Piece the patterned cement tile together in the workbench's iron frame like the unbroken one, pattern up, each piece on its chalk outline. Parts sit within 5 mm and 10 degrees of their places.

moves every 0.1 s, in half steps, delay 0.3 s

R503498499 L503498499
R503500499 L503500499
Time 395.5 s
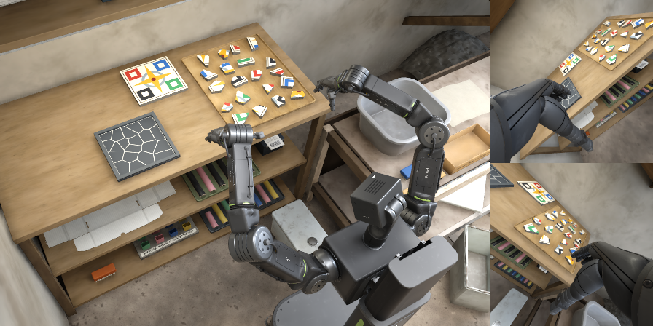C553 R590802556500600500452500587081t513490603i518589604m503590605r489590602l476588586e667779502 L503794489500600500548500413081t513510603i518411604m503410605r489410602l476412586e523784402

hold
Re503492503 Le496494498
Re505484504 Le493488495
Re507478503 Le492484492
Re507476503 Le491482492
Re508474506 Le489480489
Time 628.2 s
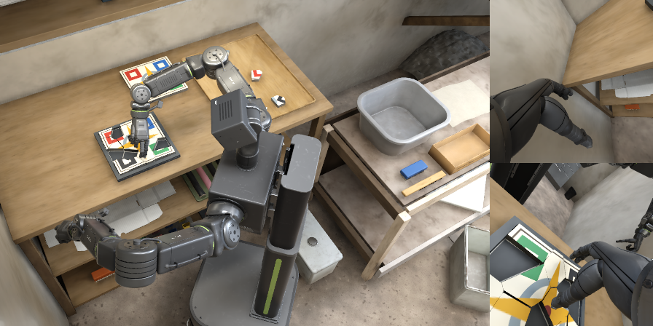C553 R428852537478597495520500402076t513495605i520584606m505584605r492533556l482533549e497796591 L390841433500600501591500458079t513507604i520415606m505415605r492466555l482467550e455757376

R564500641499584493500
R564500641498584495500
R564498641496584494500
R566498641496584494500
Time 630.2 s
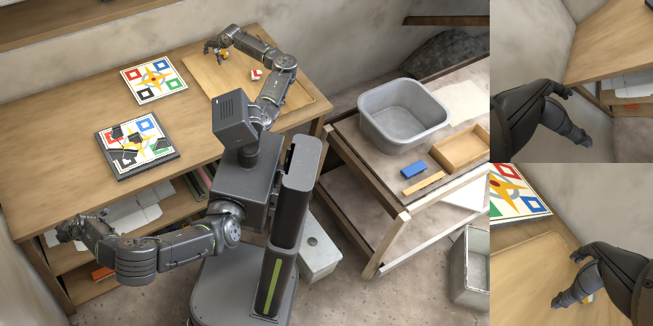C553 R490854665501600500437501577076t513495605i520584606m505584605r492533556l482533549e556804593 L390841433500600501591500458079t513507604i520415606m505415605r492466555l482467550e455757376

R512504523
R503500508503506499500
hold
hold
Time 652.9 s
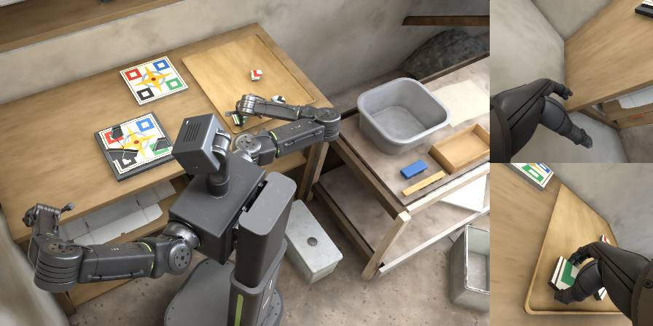C553 R519862583500600500488500599052t513505605i519570606m505569605r492534555l482532550e589804528 L364841444500600501576500435079t513507604i520415606m505415605r492466555l482467550e411757372

Rt501514499i500496499m500494499r500500497l501500498
Rt501516499i500493499m500493498
Rm500493498
R501496498t500515498i499491499m500490498r500500498l501500498
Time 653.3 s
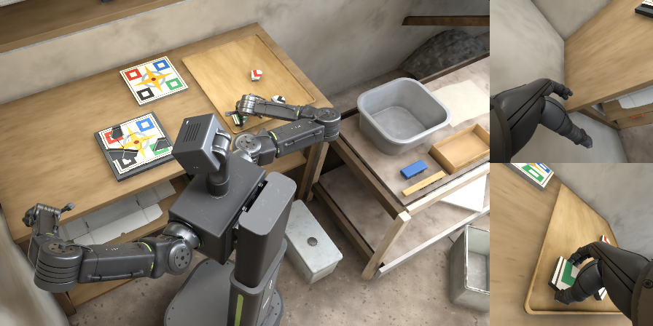C553 R519863583500600500488500599050t513506605i520568606m505569605r492534554l482532549e589804528 L364841444500600501576500435079t513507604i520415606m505415605r492466555l482467550e411757372

R501486498r500500498
R501474498r500500498l500500498
R501464498500498500500
R498458499500494500500t501516499i500493500m499492499r500500498l500500498e502500494
R488458497502484501500
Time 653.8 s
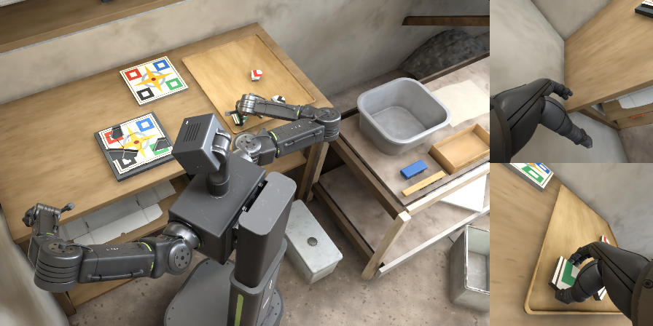C553 R518861583500600500488500599049t513506604i519567605m506568605r492534551l483533547e589804527 L364841444500600501576500435079t513507604i520415606m505415605r492466555l482467550e411757372

R477462497502474501500
R462470497500456500500r500501498l500501499
R448480495500442500500
R439488491500428500500e488494523
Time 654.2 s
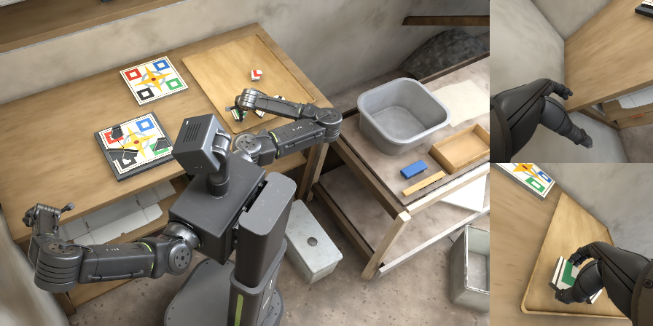C553 R517854583500600500482500598049t513506604i520567606m505568605r492534550l483533545e590804526 L364841444500600501576500435079t513507604i520415606m505415605r492466555l482467550e411757372

R431494488502420501500
R428496486502416501500m500492498r499501499l500501499
R426498484502416501500
R425498481499414502500e464496554
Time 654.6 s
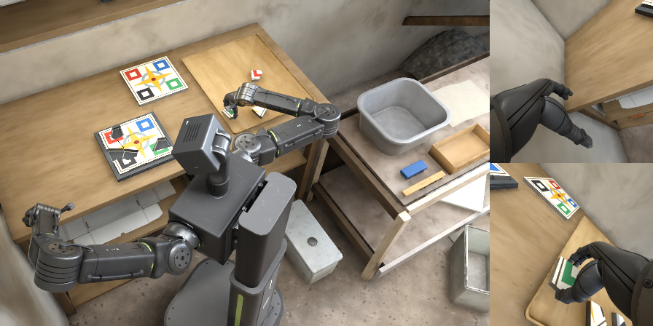C553 R507851582501600500447501585049t513506604i520567606m505568605r492534548l482534544e588802529 L364841444500600501576500435079t513507604i520415606m505415605r492466555l482467550e411757372

R426498479499414502500e458508556
R428498476499414502500
R429498474500414500500
R428498469502414501500
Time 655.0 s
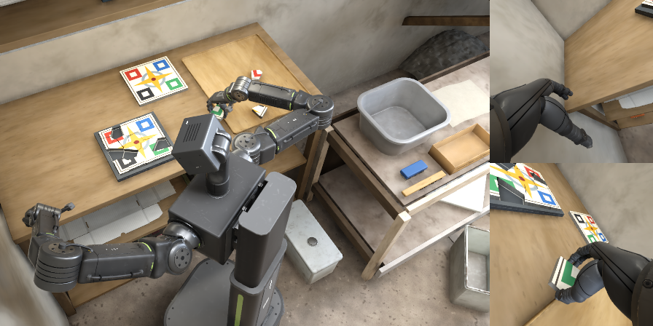C553 R494851579501600500411501546049t513506604i520567606m505568605r491535547l482534543e583800537 L364841444500600501576500435079t513507604i520415606m505415605r492466555l482467550e411757372

R429498467501414503500
R432498466499414502500
R433496463500414500500
R434498461500416500500
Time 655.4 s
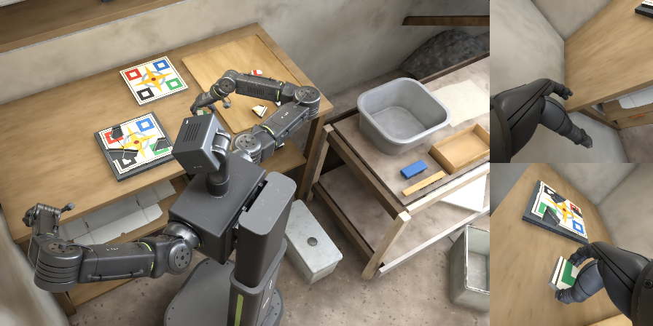C553 R481851574501600500400501493049t513506604i520567606m505568605r491535547l482534543e573801549 L364841444500600501576500435079t513507604i520415606m505415605r492466555l482467550e411757372

R436498457500416500500
R436498457499416502500
R437496453501414503500
R440496452501414503500e385494534
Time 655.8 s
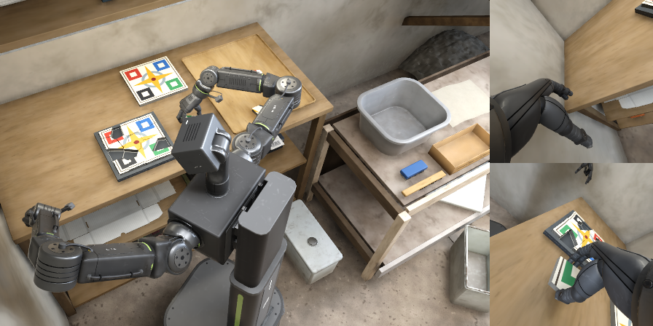C553 R468851568501600500418500443049t513506604i520567606m505568605r491535547l482534543e558800560 L364841444500600500576500435079t513507604i520415606m505415605r492466555l482467550e411757372

R441498449502414501500e382492528
R442504447500416500500e376480516 Le498498504
R445508446500416500500e371456506
R452512449500424500500e372436495
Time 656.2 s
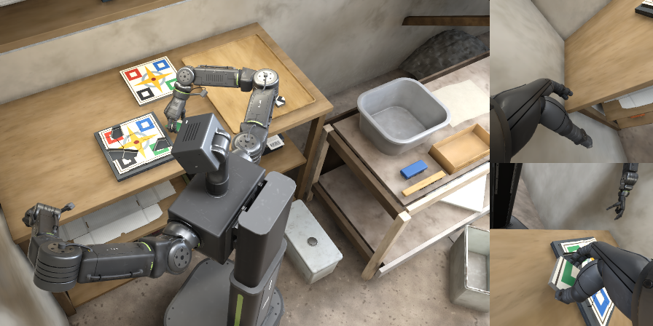C553 R457851560500600500459500409049t513506604i520567606m505568605r491535547l482534543e539800567 L364841444500600500576500435079t513507604i520415606m505415605r492466555l482467550e411757372

R460512457502432501500e383432484
R471512466502448501500e407442479
R481508474502462501500e430460481
R489504485502478501500
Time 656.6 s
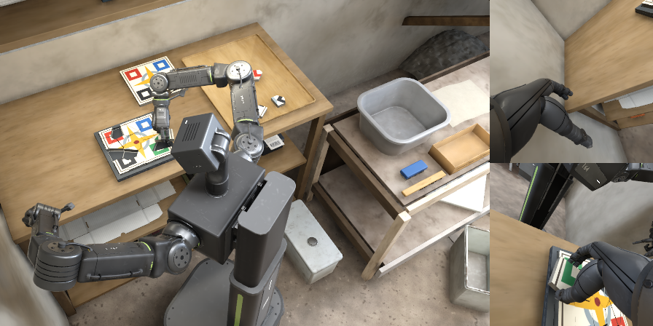C553 R447853550500600499509499400049t513506604i520567606m505568605r491535547l482534543e516793569 L364841444500600501576500435079t513507604i520415606m505415605r492466555l482467550e411757372

hold
R501500498500498500500
hold
hold
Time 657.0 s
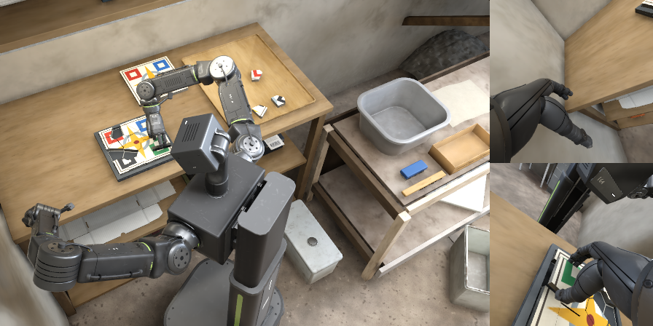C553 R443855546500600500531500405049t513506604i520567606m505568605r491535547l482534543e503785565 L364841444500600501576500435079t513507604i520415606m505415605r492466555l482467550e412757372

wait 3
R505500498
R507500499500502500500
R509500499501502498500
R507500499
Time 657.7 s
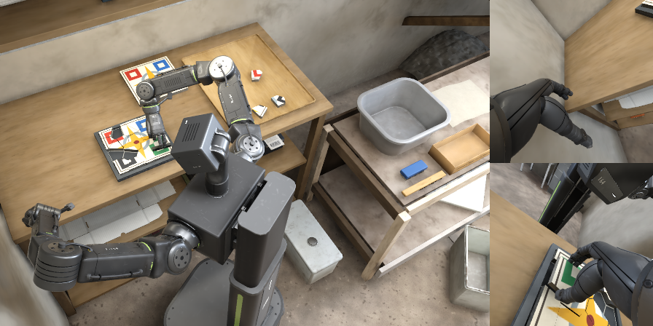C553 R443855546500600500531500405049t513506604i520567606m505568605r491535547l482534543e502785565 L364841444500600501576500435079t513507604i520415606m505415605r492466555l482467550e412757372

R505502498
R503504499
R503508499
R502508501
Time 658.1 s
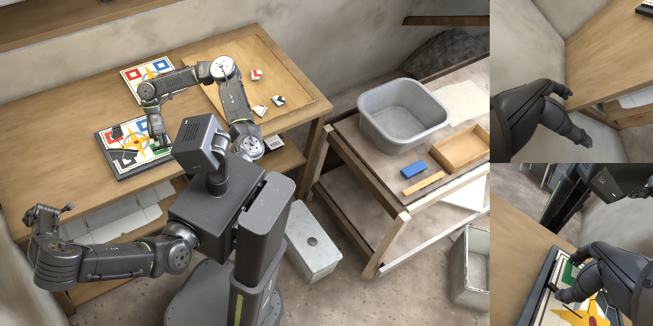C553 R444855546501600501530500405049t513506604i520567606m505568605r491535547l482534543e503785565 L364841444500600501576500435079t513507604i520415606m505415605r492466555l482467550e412757372

R500508500500498500500
R498506499500496500500
R497504497500496500500
R499500497
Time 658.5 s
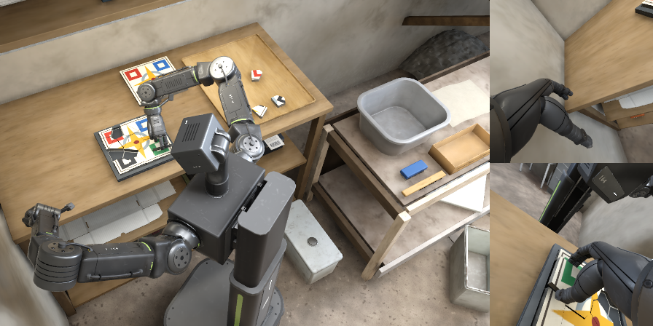C553 R445857546501600500530500405049t513506604i520567606m505568605r491535547l482534543e503786566 L364841444500600501576500435079t513507604i520415606m505415605r492466555l482467550e412757372

hold
hold
Rt500512499i499494499m500494499r500501500
Rt500504500i500498500m500498500r500501500
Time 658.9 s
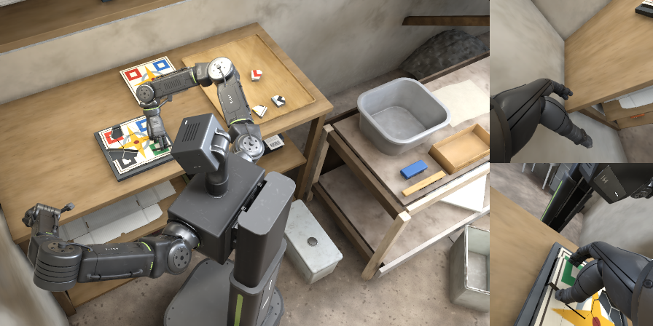C553 R444858546501600500532500405049t513506604i520567606m505568605r491535547l482534543e501787565 L364841444500600501576500435079t513507604i520415606m505415605r492466555l482467550e412757372

Rt500499500i500501500m500501500r500499500
Rt500499500i500502500m500501500r500499500
Rt500499500i500502500m500502500
Rt500498500i500503500m500502500
Rt500494500i500509500m500508500r500500502l500500502
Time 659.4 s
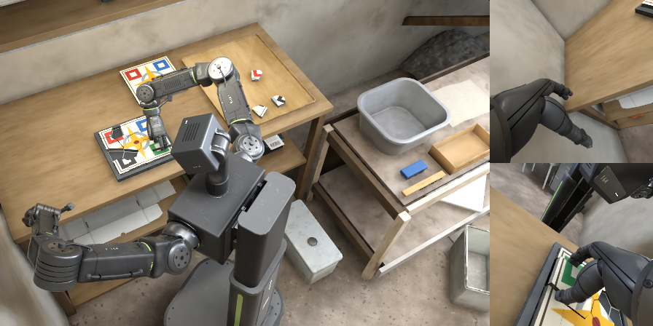C553 R444858546501600500532500405052t513505604i520568606m505569605r491535547l482535543e501787565 L364841444500600501576500435079t513507604i520415606m505415605r492466555l482467550e412757372

Rt500496500r500499503l500499502
Rt500498500l500499505
Rr500499505
hold
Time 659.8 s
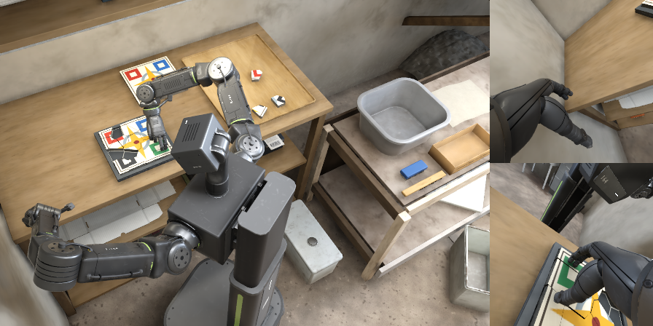C553 R444858546501600500532500405061t513501604i520575606m505574606r492535548l482534544e501787565 L364841444500600501576500435079t513507604i520415606m505415605r492466555l482467550e412757372

hold
R503498499r500500502l500500501
R503496499l500500501
R503494499
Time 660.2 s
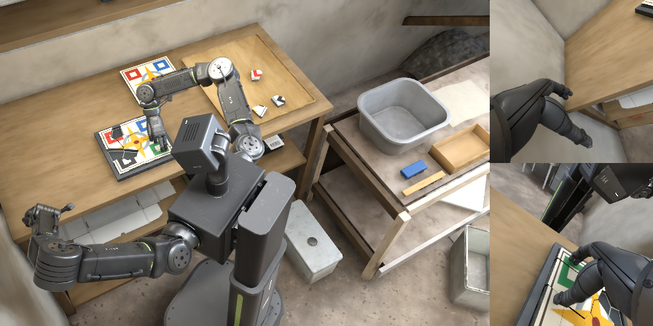C553 R444858546501600500532500405065t513500604i520578606m505578605r492534554l482533548e501787565 L364841444500600501576500435079t513507604i520415606m505415605r492466555l482467550e412757372

R501488498r500500501l501500501
R503482499e497486497
R502478501e500482496
R505478504500504500500l500499501e503482497
R511480511500514500500e519488502
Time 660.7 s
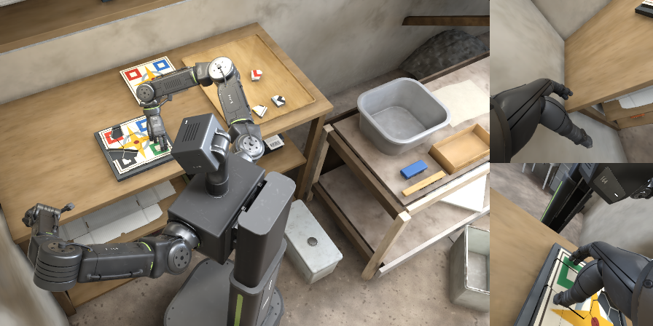C553 R444857546501600500532500405065t513500604i520578606m505578605r492533555l482533549e502786565 L364841444500600501576500435079t513507604i520415606m505415605r492466555l482467550e412757372

R519482521500528500500e536494507
R532486533500544500500
R539488545499558502500e587520516
R549494554499570502500e609536514
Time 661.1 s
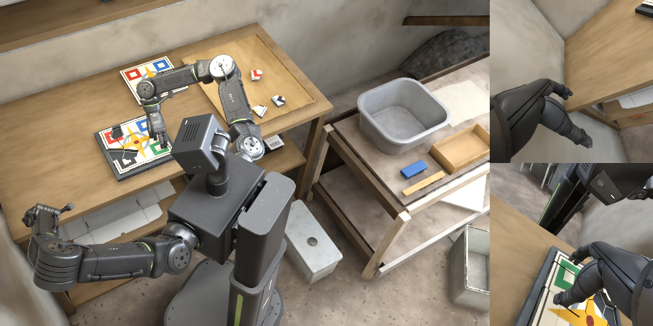C553 R445853547501600500529500404065t513500604i520578606m505578605r492533555l482533550e503783565 L364841444500600501576500435079t513507604i520415606m505415605r492466555l482467550e412757372

R555498560500580500500e619542507
R561500561500584500500e623548498
R561498561500584500500e623548487
R564498560500584500500
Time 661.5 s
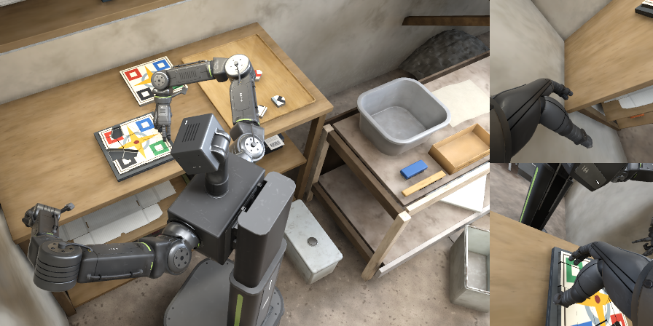C553 R451851554500600500496500400065t513500604i520578606m505578605r492533555l482532550e518786568 L364841444501600501576500435079t513507604i520415606m505415605r492466555l482467550e412757372

R564498558500584500500
R566500554500584500500
R567500553500584500500
R569498551500586500500
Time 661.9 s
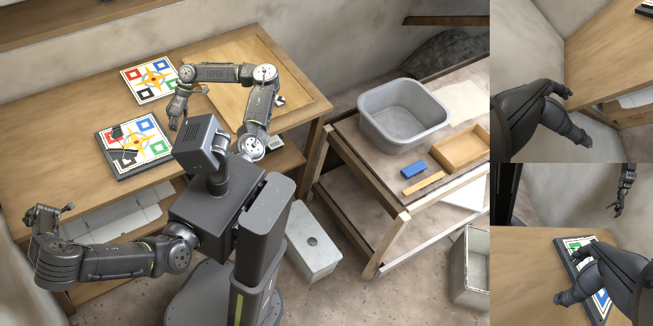C553 R461851566500600500446500416065t513500604i520578606m505578605r492533555l482532550e541795566 L364841444500600501576500435079t513507604i520415606m505415605r492466555l482467550e412757372

R569498551500586500500
R570498550500586500500
R571500548500584500500
R572498544500584500500
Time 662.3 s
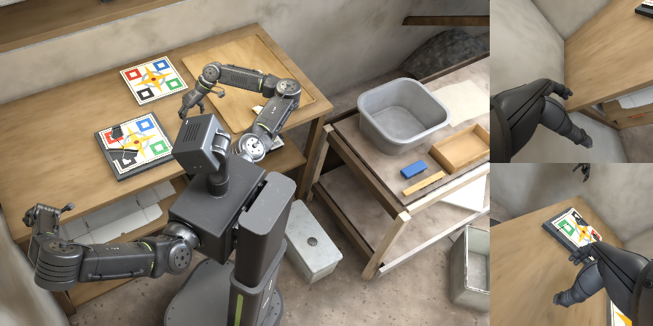C553 R473851576500600499411500455065t513500604i520578606m505578605r492533555l482532550e560805558 L364841444500600501576500435079t513507604i520415606m505415605r492466555l482467550e412757372

R573500542500584500500
R574498540500584500500
R577500539500584500500
R577498539500586500500e534508456
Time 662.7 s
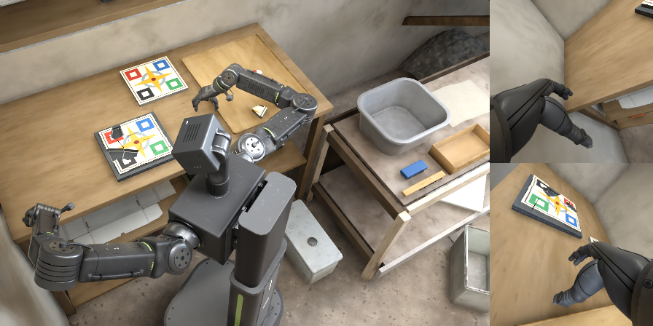C553 R486851586499600499400499507065t513500604i520578606m505578605r492533555l482532550e573811548 L364841444500600501576500435079t513507604i520415606m505415605r492466555l482467550e412757372

R577500538500586500500e527508462
R576498535501586498500e520510469
R578500531501584498500e515508476
R581500530501584498500
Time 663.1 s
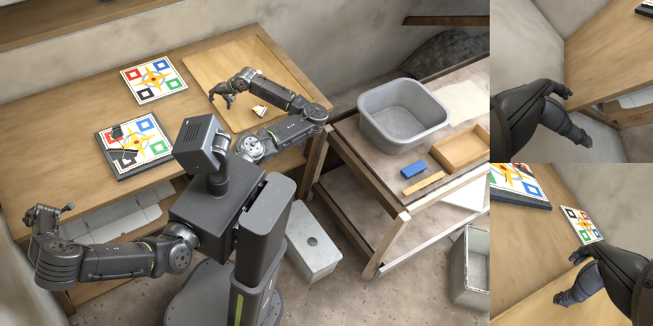C553 R500852593499600499418499557065t513500604i520578606m505578605r492533555l482532550e581813539 L364841444500600501576500435079t513507604i520415606m505415605r492466555l482467550e411757372

R581500528498586499500e511482489
R582500527498586499500e510456498
R580500526499586497500e506438507
R581500524499586497500e502432512
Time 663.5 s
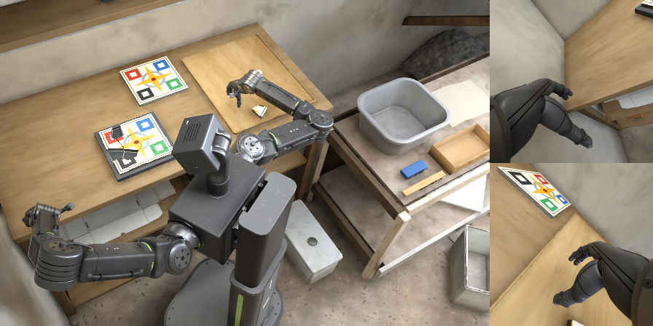C553 R514852600499600500459499591065t513500604i520578606m505578605r492533555l482532550e584814533 L364841444500600501576500435079t513507604i520415606m505415605r492466555l482467550e411757372

R582500522499586497500e492432518 Le498506495
R583500520499586497500e486434522
R582502518499584497500e483438523
R583506514501584498500e478436525
